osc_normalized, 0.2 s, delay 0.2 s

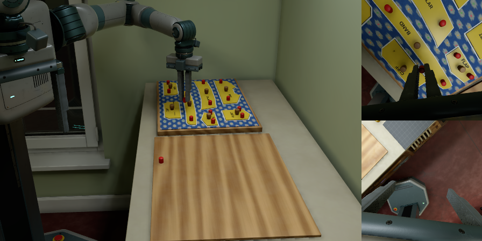R 433 -302 331, 0 0 -100, -38 -93 0, 128. L 348 548 83, 0 0 -100, 100 3 0, 14. Base. Camera 990 -791 677, -40 81 -42, 90 44 -2

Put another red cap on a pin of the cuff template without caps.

[0.000, 0.000, 0.000, 0.000, 0.000, 0.000, -1.00, -0.103, 0.054, -0.046, 0.002, -0.002, 0.078, 1.00, 0.000, 0.000, 0.000]
